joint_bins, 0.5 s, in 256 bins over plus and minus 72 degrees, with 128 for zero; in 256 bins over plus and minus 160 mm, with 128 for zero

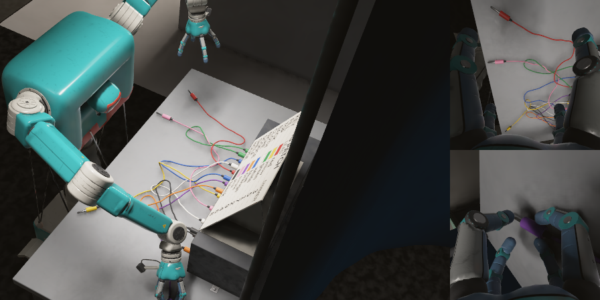R joints 89 41 -124 66 68 -60 -12, 624 -428 23, 35 -61 -71, 38 79 -49, 39, tips 0 -27 123, 25 0 123, 0 26 123, -27 0 123. L joints 146 108 -119 137 113 -89 -82, 290 357 297, 16 0 -99, 69 71 11, 126, tips 0 73 123, 73 0 123, 0 -73 123, -73 0 123. Torso joints 465. Base. Camera 898 -1080 1513, -19 64 -74, 90 42 13

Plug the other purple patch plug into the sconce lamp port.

128 128 128 127 128 128 128 36 128 138 128 116 128 128 128 118 128 138 128 128 128 128 128 128 128 128 128 255 128 128 128 128 128 128 128 128 128 128 128 128 129 128 128 128
